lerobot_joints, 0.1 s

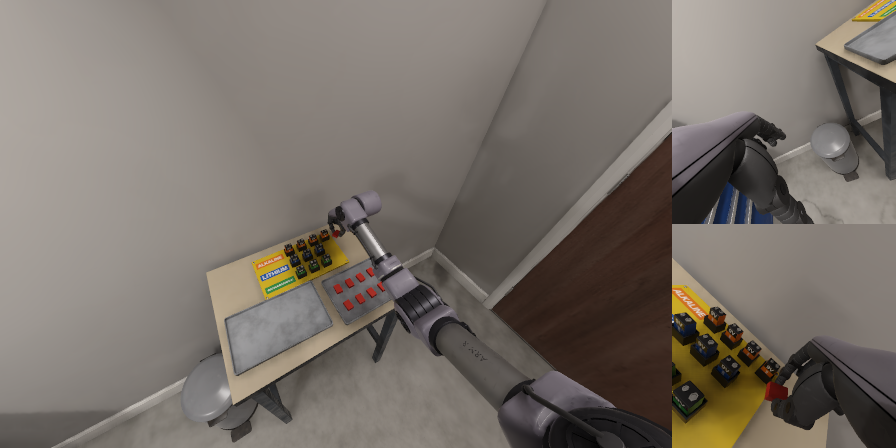R joints 42 22 65 23 -71 -8, 672 -459 80, 2 1 -100, 100 -2 2, 7, tips 14 32 124, 22 62 125, 5 45 63, -12 43 55, -28 40 51. L joints -5 11 133 8 -90 8, 414 301 58, 0 0 -100, -100 0 0, 96, tips 15 12 123, 26 -105 124, 5 -106 125, -16 -106 122, -40 -102 103. Torso joints 455. Base. Head -41 45. Camera 221 -54 722, 53 -47 -70, -66 -75 0
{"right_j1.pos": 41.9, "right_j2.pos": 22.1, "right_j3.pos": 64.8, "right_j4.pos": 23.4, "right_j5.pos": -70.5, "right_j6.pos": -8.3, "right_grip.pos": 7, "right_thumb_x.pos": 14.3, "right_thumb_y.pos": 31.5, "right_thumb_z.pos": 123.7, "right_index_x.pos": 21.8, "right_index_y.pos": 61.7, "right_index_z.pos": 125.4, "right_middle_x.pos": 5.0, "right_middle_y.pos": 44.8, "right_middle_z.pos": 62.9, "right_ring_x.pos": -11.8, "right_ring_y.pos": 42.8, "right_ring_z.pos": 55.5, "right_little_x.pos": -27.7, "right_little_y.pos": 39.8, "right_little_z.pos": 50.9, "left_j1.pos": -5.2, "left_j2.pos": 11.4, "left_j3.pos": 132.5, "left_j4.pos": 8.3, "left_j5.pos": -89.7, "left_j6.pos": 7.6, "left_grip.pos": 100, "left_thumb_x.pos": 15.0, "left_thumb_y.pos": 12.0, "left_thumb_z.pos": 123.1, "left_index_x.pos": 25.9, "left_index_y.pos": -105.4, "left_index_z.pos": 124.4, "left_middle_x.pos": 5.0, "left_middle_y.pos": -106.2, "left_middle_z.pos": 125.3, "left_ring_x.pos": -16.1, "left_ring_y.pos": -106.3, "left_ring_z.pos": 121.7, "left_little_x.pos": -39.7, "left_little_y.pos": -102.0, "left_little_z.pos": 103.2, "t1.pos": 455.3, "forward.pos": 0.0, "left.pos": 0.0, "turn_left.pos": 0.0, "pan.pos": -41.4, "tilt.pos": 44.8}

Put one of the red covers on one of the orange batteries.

{"right_j1.pos": 48.4, "right_j2.pos": 16.1, "right_j3.pos": 54.0, "right_j4.pos": 7.5, "right_j5.pos": -65.6, "right_j6.pos": 6.1, "right_grip.pos": 0, "right_thumb_x.pos": 16.7, "right_thumb_y.pos": 41.5, "right_thumb_z.pos": 120.7, "right_index_x.pos": 20.7, "right_index_y.pos": 51.5, "right_index_z.pos": 122.1, "right_middle_x.pos": 5.0, "right_middle_y.pos": 44.8, "right_middle_z.pos": 62.8, "right_ring_x.pos": -11.6, "right_ring_y.pos": 42.0, "right_ring_z.pos": 56.0, "right_little_x.pos": -27.5, "right_little_y.pos": 39.9, "right_little_z.pos": 50.8, "left_j1.pos": -5.3, "left_j2.pos": 11.4, "left_j3.pos": 132.6, "left_j4.pos": 8.4, "left_j5.pos": -89.7, "left_j6.pos": 7.7, "left_grip.pos": 100, "left_thumb_x.pos": 15.0, "left_thumb_y.pos": 12.0, "left_thumb_z.pos": 123.1, "left_index_x.pos": 25.9, "left_index_y.pos": -105.4, "left_index_z.pos": 124.4, "left_middle_x.pos": 5.0, "left_middle_y.pos": -106.2, "left_middle_z.pos": 125.3, "left_ring_x.pos": -16.1, "left_ring_y.pos": -106.3, "left_ring_z.pos": 121.7, "left_little_x.pos": -39.7, "left_little_y.pos": -102.0, "left_little_z.pos": 103.2, "t1.pos": 455.3, "forward.pos": -0.1, "left.pos": -0.1, "turn_left.pos": 0.0, "pan.pos": -41.3, "tilt.pos": 44.8}
